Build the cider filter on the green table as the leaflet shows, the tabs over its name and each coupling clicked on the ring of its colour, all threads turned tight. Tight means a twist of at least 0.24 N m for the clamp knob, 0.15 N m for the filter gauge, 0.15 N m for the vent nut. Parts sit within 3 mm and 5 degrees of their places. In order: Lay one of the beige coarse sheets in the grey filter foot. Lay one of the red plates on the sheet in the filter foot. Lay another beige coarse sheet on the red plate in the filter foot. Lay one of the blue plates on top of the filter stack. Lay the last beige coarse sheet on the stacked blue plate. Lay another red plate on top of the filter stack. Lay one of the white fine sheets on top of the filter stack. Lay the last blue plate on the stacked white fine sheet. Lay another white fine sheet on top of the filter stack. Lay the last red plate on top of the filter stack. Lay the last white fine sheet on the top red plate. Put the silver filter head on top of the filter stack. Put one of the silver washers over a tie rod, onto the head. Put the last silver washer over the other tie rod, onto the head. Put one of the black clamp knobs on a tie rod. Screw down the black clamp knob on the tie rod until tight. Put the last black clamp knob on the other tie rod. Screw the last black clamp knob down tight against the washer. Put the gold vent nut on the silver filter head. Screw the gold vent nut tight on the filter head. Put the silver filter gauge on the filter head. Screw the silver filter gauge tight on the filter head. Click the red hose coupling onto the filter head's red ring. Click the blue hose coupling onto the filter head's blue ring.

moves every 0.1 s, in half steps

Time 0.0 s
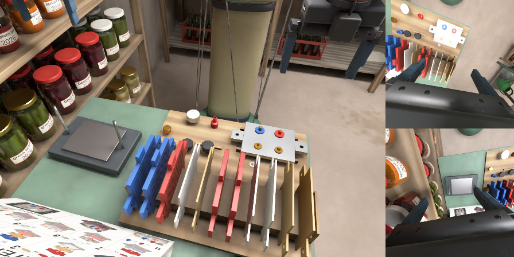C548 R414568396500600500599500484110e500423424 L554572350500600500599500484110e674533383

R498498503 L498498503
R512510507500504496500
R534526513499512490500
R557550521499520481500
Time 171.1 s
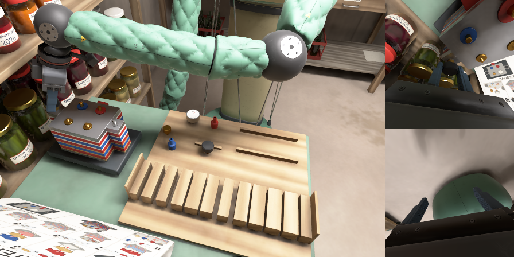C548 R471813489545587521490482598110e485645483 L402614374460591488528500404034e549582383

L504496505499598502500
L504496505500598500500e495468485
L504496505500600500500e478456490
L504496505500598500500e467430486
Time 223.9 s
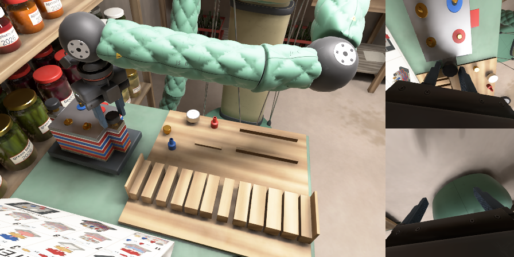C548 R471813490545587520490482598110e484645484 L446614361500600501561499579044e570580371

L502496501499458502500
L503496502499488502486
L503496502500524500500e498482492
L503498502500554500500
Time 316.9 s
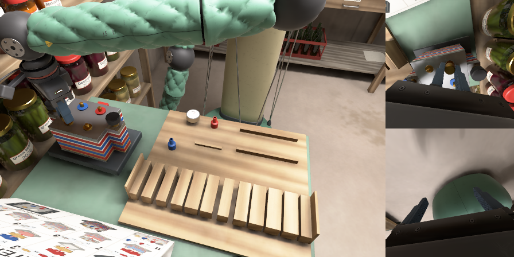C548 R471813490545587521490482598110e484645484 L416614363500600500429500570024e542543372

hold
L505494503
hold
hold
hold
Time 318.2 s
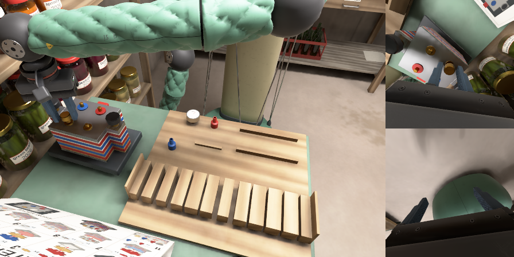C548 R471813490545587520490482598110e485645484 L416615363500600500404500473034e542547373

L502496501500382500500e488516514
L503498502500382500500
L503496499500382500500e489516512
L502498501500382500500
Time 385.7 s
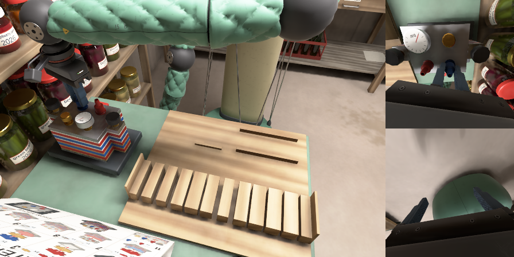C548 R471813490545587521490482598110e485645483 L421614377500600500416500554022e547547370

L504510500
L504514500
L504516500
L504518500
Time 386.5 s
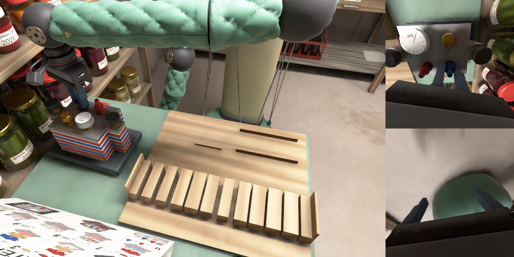C548 R471813490545587520490482598110e485645484 L421616377500600500416500554022e546549370

L504528500
hold
hold
L504518500
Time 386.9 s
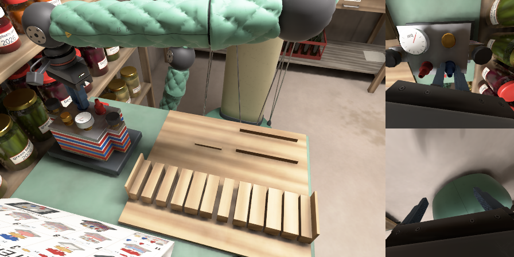C548 R471813490545587520490482598110e484645484 L421616377500600500416500554022e546549370

L504510500
L504502500
L504494500
hold
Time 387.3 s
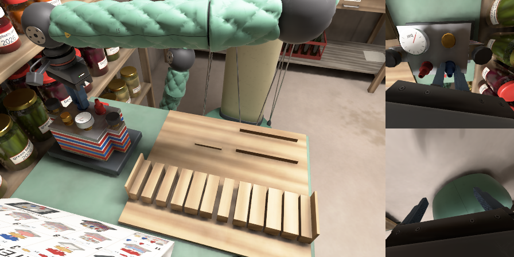C548 R471813489545587521490482598110e485645483 L421616377500600500416500554022e547549370

hold
hold
L504492500500500500510
hold
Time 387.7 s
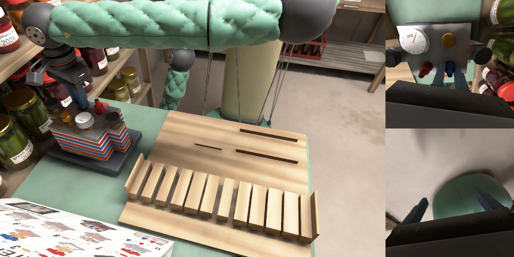C548 R471813490545587520490482598110e485645483 L421616377500600500416500554024e547549370

hold
hold
L502484501
L501458503e490480501
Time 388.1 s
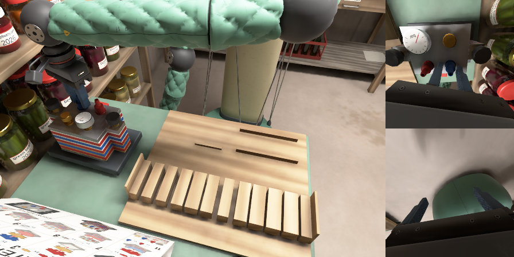C548 R471813490545587521490482598110e485645483 L421614377500600500416500554032e547548370

L502426501e496464495
L507402500e496450491
L533412491
L571450476
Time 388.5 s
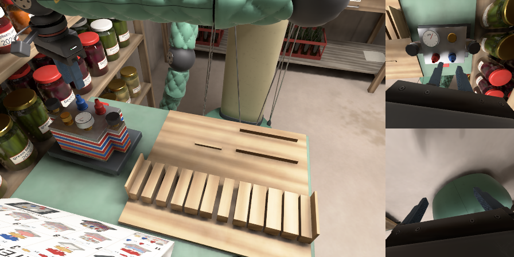C548 R471813489545587520490482598110e485645483 L425597376500600500416500554032e549539366

L606486459500500500538
L622510452
L626518450e612516461
L627522451e617514465
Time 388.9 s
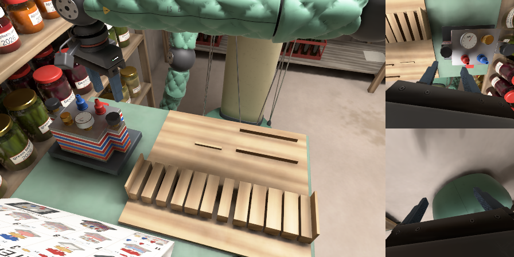C548 R471813490545587521490482598110e485645483 L449600366500600500416500554066e572540357

L624518453e615510471
L624520453e614514478
L624520453e616514483
L621520454e613512488
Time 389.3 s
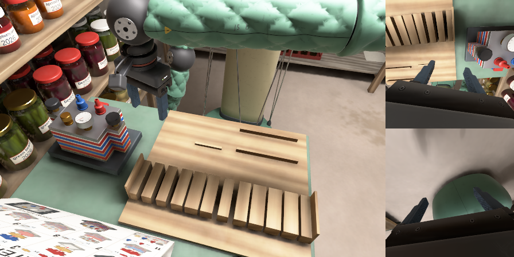C548 R471813490545587520490482598110e485645483 L474604356500600500416500554070e597542352

L600524463e591510494
L564528477e553516500
L527526493
L507512500
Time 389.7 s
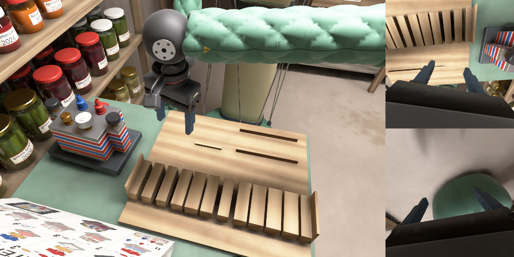C548 R471813490545587521490482598110e485645483 L486610351500600500416500554070e611544351

hold
hold
hold
hold
hold
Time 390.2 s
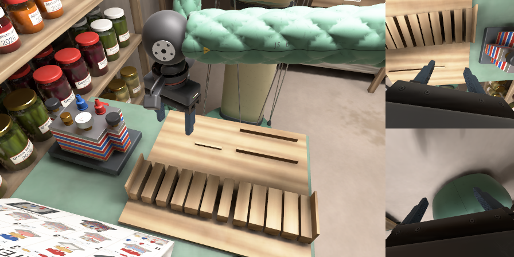C548 R471813490545587521490482598110e485645483 L486610351500600500416500554070e611544351

L499498502
hold
hold
hold
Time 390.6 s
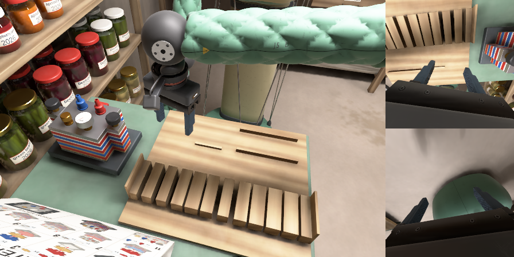C548 R471813490545587521490482598110e485645483 L485610351500600500416500554070e611544351

hold
hold
hold
hold
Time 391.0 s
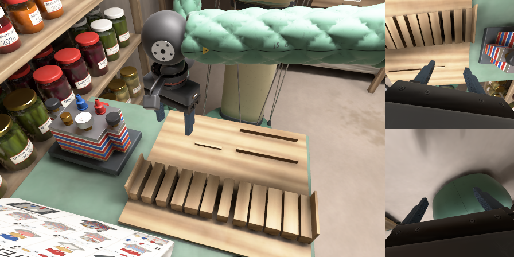C548 R471813490545587521490482598110e485645483 L485610351500600500416500554070e611544351

hold
hold
hold
hold
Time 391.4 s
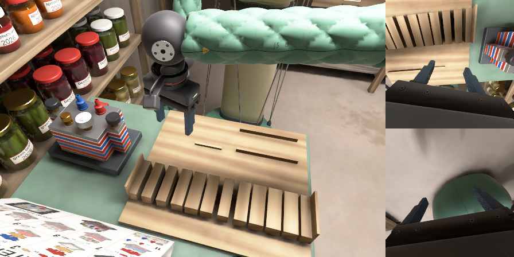C548 R471813490545587521490482598110e485645483 L485610351500600500416500554070e611544351

done
